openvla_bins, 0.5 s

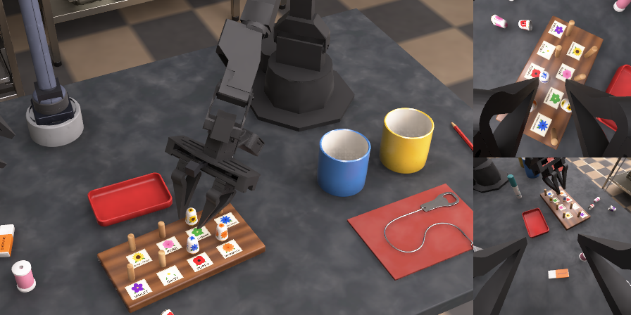R -344 -13 1098, 76 48 44, 5 64 -77, 66. L -66 90 1151, -31 91 28, -80 -40 44, 34. Camera 907, -1 -75 -67

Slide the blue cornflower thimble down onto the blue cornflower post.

128 128 128 128 128 128 255 129 138 121 128 128 125 132
